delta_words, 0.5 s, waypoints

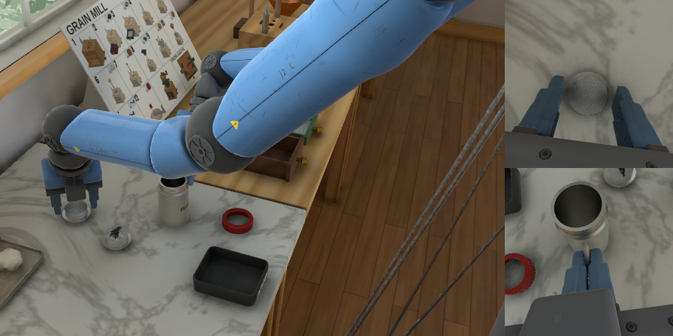R -82 721 950, -24 70 -67, -94 0 34, 6. L -281 750 895, -12 94 32, 94 0 35, 54. Base. Camera 783, 4 59 81, 100 -7 0

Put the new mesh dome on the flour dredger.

R right 0 tipaway 0 close 6 L down 6 tipaway 0 close 20 B500500500
